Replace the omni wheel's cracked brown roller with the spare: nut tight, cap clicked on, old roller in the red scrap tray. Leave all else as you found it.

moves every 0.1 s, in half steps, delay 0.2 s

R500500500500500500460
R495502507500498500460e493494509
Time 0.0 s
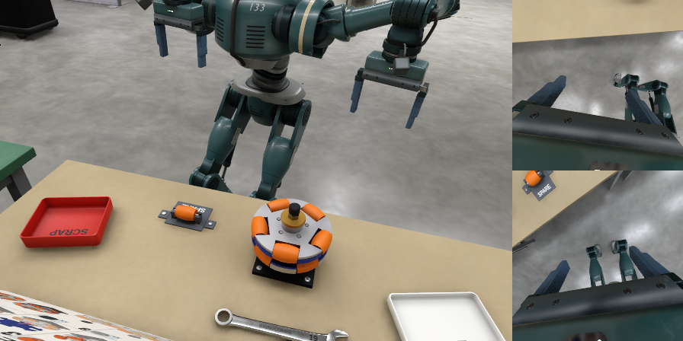C538 R459577458500600500414500551110e409540511 L573588415501600499414501551110e614540477

R486504516500496500460e484486520
R470508534500496500460e466488534
R454514553500494500500e445502548
R441518565500494500500e434512560
R437518569500494500500
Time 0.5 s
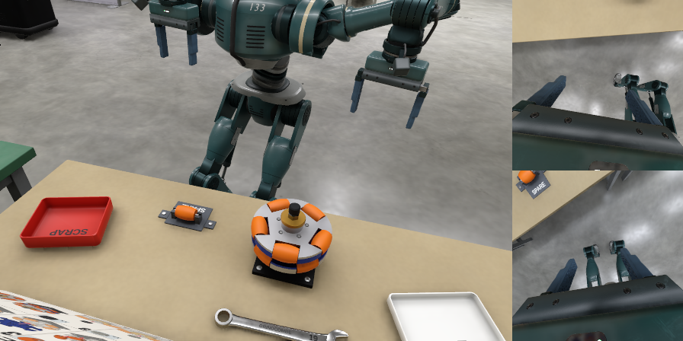C538 R455579463500600500413500549076e405538515 L573588415500600499414501551110e614540477

R436518574502494500500
R436520574502494500500
R436520574
R436520574500496502500
R434520574502494502500e460522591
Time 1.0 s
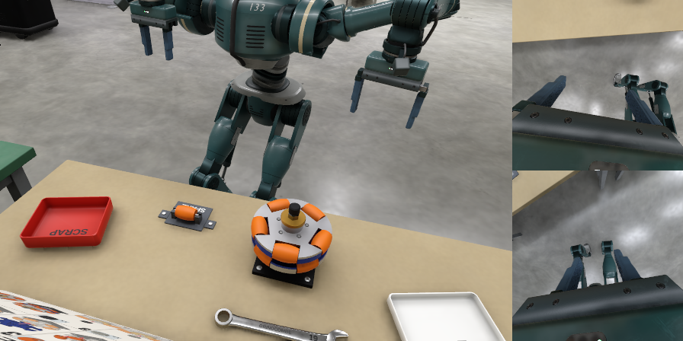C538 R437584483501600500410501544058e388544534 L573588415500600499414501551110e614540477

R434520572502494500500
R436518572502494500500
R436520574502494500500
R438518571500494500500
R441518567500494502500
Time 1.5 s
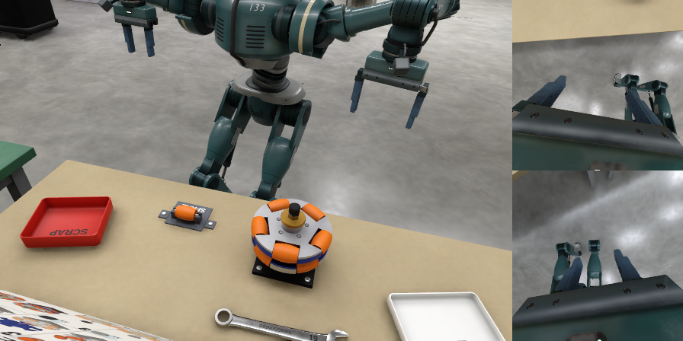C538 R420589502500600500408500539058e377551559 L573588415500600499414501551110e614540477

R459512547
R482506520
R498502502502500500500
hold
hold
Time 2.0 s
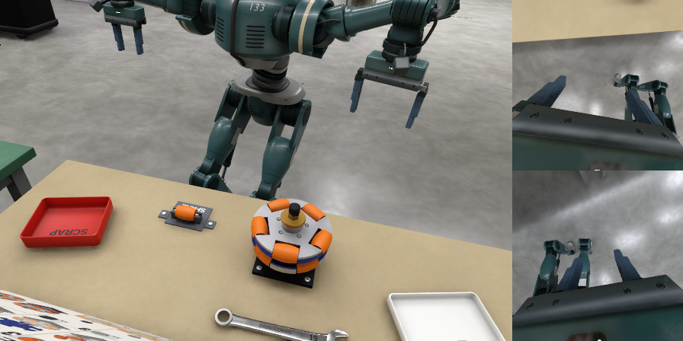C538 R409593515500600500407500536058e375558579 L573588415500600499414501551110e614540477

hold
L498502496498504500500
L493504489492510503500
L488508481488516503500
L483510474484520504500
L478510466478526504500e504514498
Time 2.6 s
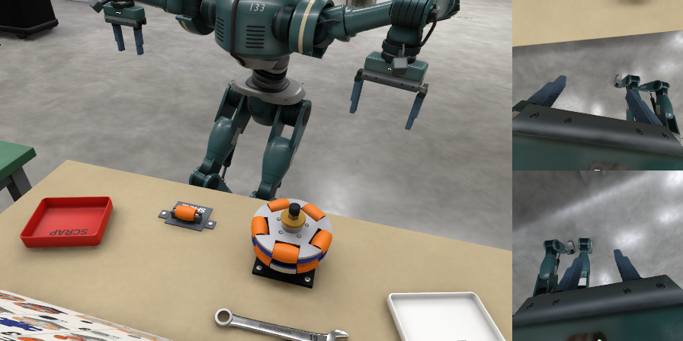C538 R409593514500600500407500536058e375558578 L572588414500600497416501554110e614540477

L471508459472534505500e506518497
L463506456468542506500e506522495
L452502451462548504500
L444496446456552503500
L432486445450558502500
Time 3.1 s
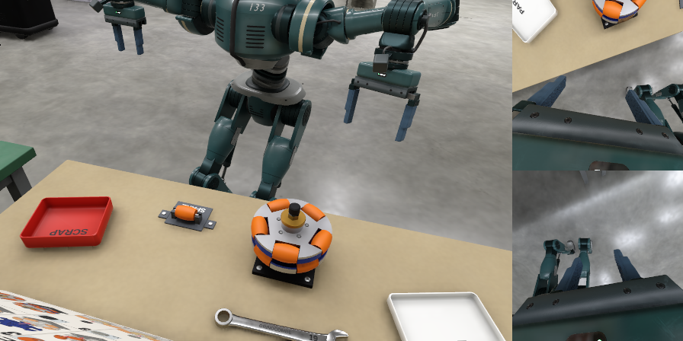C538 R409593514500600500407500536058e375558578 L566590404492597477434513574110e615545476

L420474449444564500500
L406460454435568497500
L395446463427570496500
L385430479419572493500
L379416495411570492500
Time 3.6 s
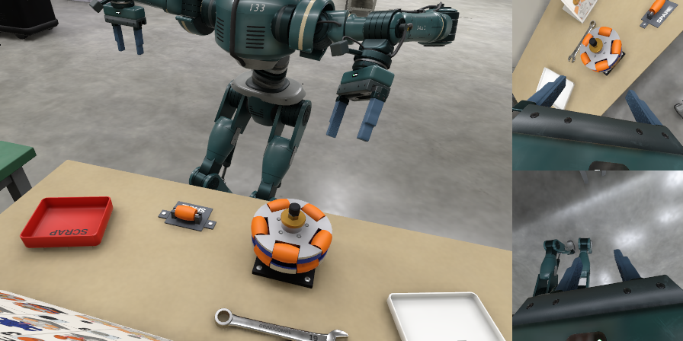C538 R409593514500600500407500536058e375558578 L546585390469577444482553583110e616555472

L386412503406564490500
L407426500408550490500
L427450498416538489500e485542475
Re502496502 L432466506420534489500e483532476
L426472522420536487500e479530472
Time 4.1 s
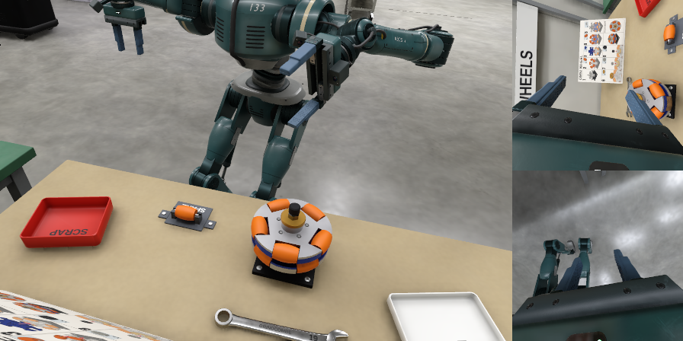C538 R409593514500600500407500536058e375558578 L517565387434527430525596514110e614567466

L415464550414540487500e477526470
L406450581409544492500
L402434616399552495500
L407440643393556496500
L419460662391556498500
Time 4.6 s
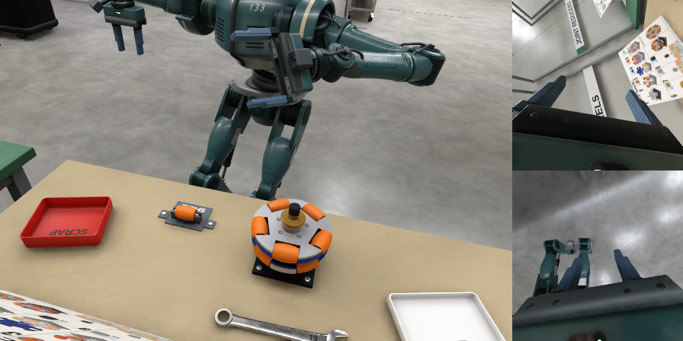C538 R409593514500600500407500536058e375558578 L495555398413487453525570433110e607575458

L436490670391558498500
L452518668393558496500e451494461
L467546659395558494500e452486463
L484570643397558493500e448486466
L497590617400558491500e448484468
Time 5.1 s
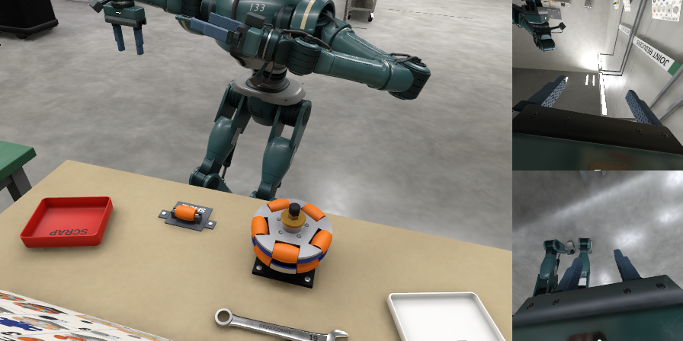C538 R409593514500600500407500536058e375558578 L474548440406480526478478405110e595578447

R500500500 L510600587406558488500e446478470
L519602558410556486500e451476473
L525600529414552485500e449468477
L531596505420548483500
L532584484425546478500
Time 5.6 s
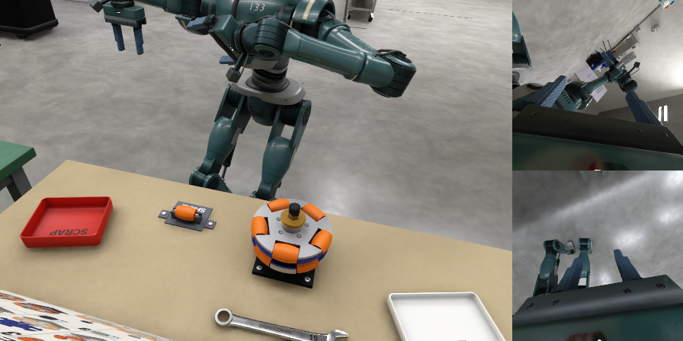C538 R409593514500600500407500536058e375558578 L473569468431529566441425471110e581573439

L533568470431542478500
L532552458435536477500
L529540451441530478500e467464494
L526526449449526479500e472462497
L523516451455522479500
